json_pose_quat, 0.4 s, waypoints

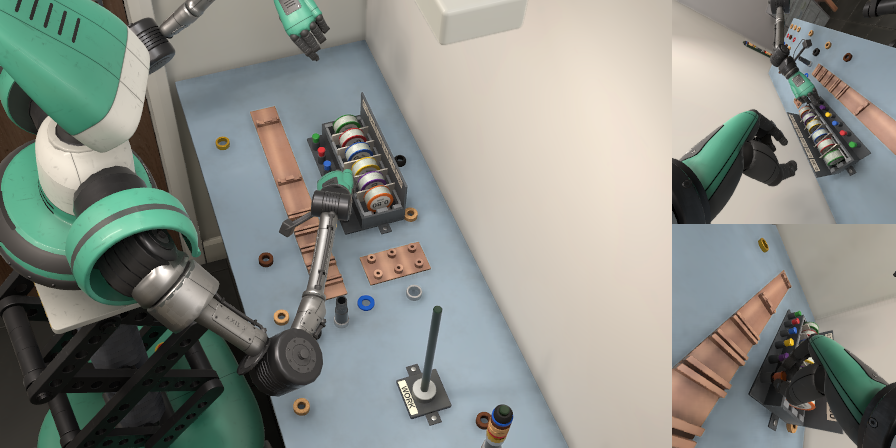R 498 -41 49, 42 0 -91, 14 99 7, 4, tips 15 35 124, 17 57 126, 5 50 110, -10 43 56, -22 42 51. L 540 184 285, 40 -7 -91, 17 98 -1, 16, tips 15 -25 124, 15 -68 126, 6 -44 74, -10 -40 66, -21 -39 60. Base. Camera -47 -1054 1540, 27 53 -80, 89 -46 0
{"right": {"position": [0.498, -0.041, 0.049], "rotation": [0.214, 0.078, 0.974, 0.017], "gripper": 0.004, "thumb": [0.015, 0.035, 0.124], "index": [0.017, 0.057, 0.126], "middle": [0.005, 0.050, 0.110], "ring": [-0.010, 0.043, 0.056], "little": [-0.022, 0.042, 0.051]}, "left": {"position": [0.540, 0.184, 0.285], "rotation": [0.206, 0.084, 0.975, -0.020], "gripper": 0.016, "thumb": [0.015, -0.025, 0.124], "index": [0.015, -0.068, 0.126], "middle": [0.006, -0.044, 0.074], "ring": [-0.010, -0.040, 0.066], "little": [-0.021, -0.039, 0.060]}, "base": [0.000, 0.000, 0.000]}

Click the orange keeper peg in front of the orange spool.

{"right": {"position": [0.497, -0.043, 0.045], "rotation": [0.212, 0.078, 0.974, 0.014], "gripper": 0.000, "thumb": [0.019, 0.061, 0.113], "index": [0.021, 0.029, 0.112], "middle": [0.005, 0.053, 0.114], "ring": [-0.011, 0.043, 0.056]}, "left": {"position": [0.540, 0.183, 0.285], "thumb": [0.015, -0.026, 0.124], "middle": [0.006, -0.043, 0.074], "ring": [-0.010, -0.040, 0.065]}}
